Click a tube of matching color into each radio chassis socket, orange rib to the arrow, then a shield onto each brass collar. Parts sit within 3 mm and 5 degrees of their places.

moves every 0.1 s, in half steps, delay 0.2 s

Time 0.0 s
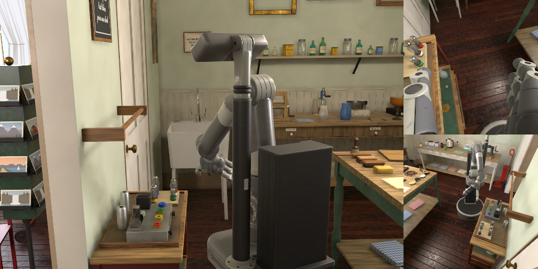C512 R518639682516566573596507474152t500408676i530590678m500590678r470590678e548531565

hold
Ri500503499r500503499
Ri500513494r500513494
Ri500520490r500520490
Ri500528482r500528482
Ri500522485r500522485
Ri500515489r500515489
Ri500507494r500507494
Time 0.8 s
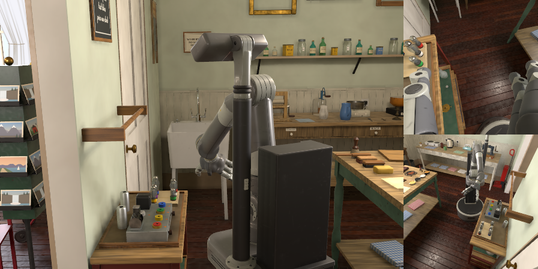C512 R518639682516566573596507474152t500407676i530617663m500590678r470617663e548531565

hold
Ri500501498r500501498
R500496500i500505496r500505496
R500488500i500505496r500505496e500488500
R500474500e498474501
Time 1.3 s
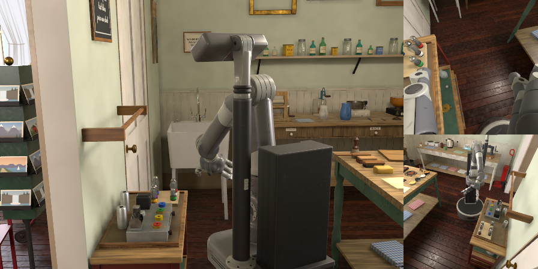C512 R518639682516566573596507474152t500407676i530620661m500590678r470620661e548531565

R500464500i500502498r500502498e500462500
R500454500e503458496
R503448501e504458495
R500454500e503458496
R500460500e500460500
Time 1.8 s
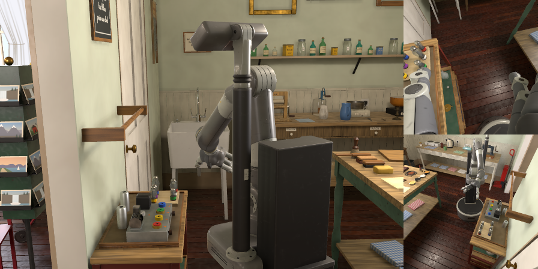C512 R518629682515566573596507474152t500407676i530624657m500590678r470624657e548524564

R500462500e500460500
R500460500e500460500
R500462500e498460501
R500462500e498460501
R500460500e500460500
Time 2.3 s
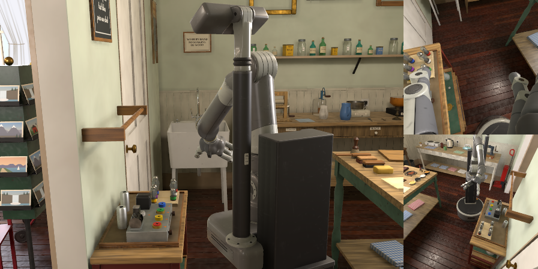C512 R518617682515566573596507474152t500407676i530624657m500590678r470624657e548513564

R502460499e500460500
R500460500e500460500
R500460500e500460500
R500460500e500460500
R500460500e500460500
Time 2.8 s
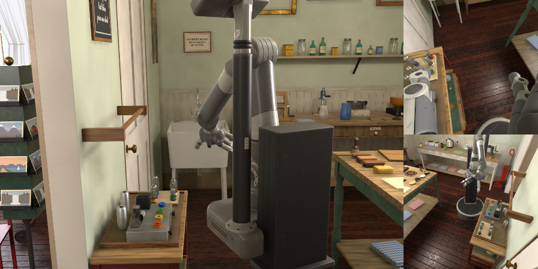C512 R518607682515566573596507474152t500407676i530624657m500590678r470624657e548502564

R500466500e497460504
R500476500e494462510
R500488500
hold
hold
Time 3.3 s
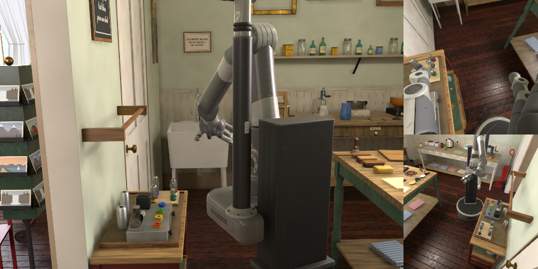C512 R518598682516566573596507473152t500407676i530624657m500590678r470624657e548491565

hold
hold
hold
B500500497
B500500490
B500500481
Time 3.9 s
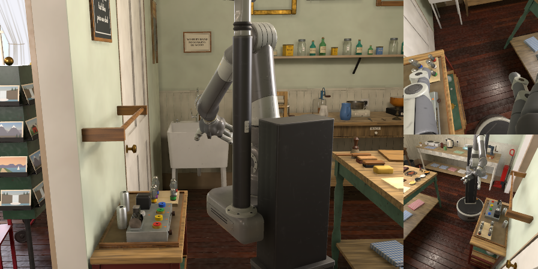C512 R518598682516566573596507473152t500407676i530624657m500590678r470624657e548490565

B500500471
R503500501 B500500463
B500500455
R503500501 B500500448
B500500440
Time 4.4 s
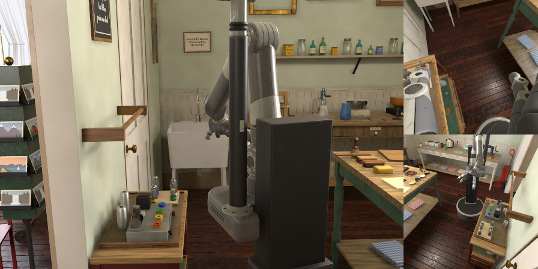C512 R533598685523566571593507464152t500407676i530624657m500590678r470624657e550490566

B500500435
B500500430
B500500426
B500500423
R502500499 B500500421
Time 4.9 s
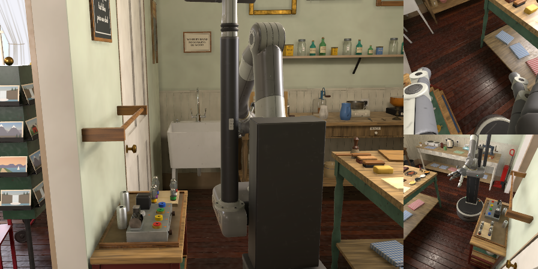C512 R569598688539566564582507443152t500407676i530624657m500590678r470624657e556490568

B500500419
B500500419
B500500420
R500498500 B500500423
B500500426
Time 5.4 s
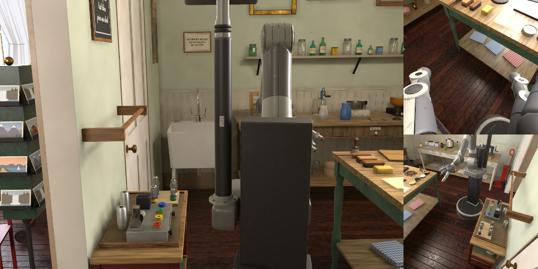C512 R613598678557566549560507421152t500407676i530624657m500590678r470624657e564490568

B500500430
B500500434
B500500441
R498500501 B500500448
B500500455
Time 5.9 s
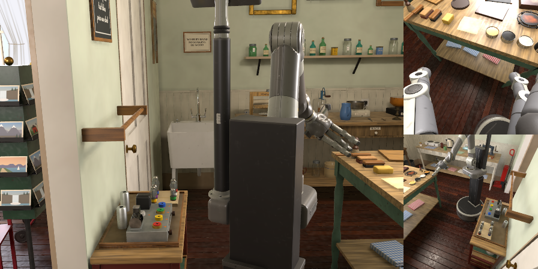C512 R650598657568566530535507407152t500407676i530624657m500590678r470624657e572490565

B500500462
B500500471
B500500480
R498500501 B500500489
R496500502 B502500498
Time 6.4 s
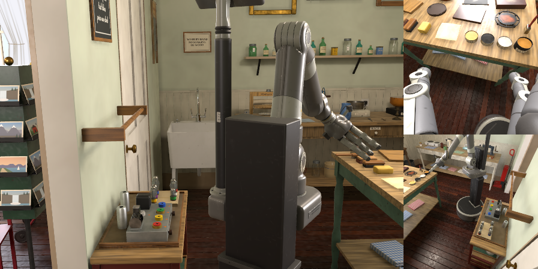C512 R664598645572566522523507403152t500407676i530624657m500590678r470624657e575490563

B508500504
R501500502 B517500509
B527500514
B536501519
B544501523
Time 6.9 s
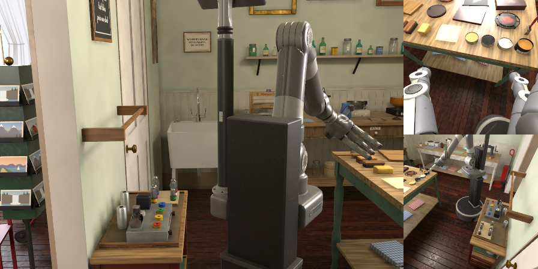C512 R666598650572566522523507403152t500407676i530624657m500590678r470624657e577490566

R499500503 B551501525
B557501528
B562502531
B565502533
B567502533
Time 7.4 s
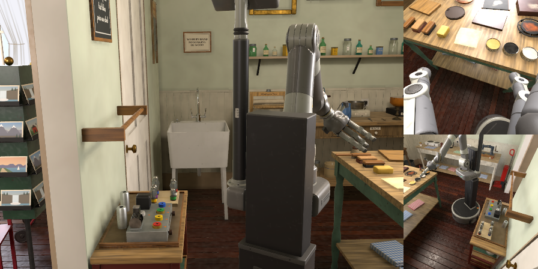C512 R671598682569566529533507406152t500407676i530624657m500590678r470624657e590490588

B569502533
B568502533
B566502533
B562502531
B557502528
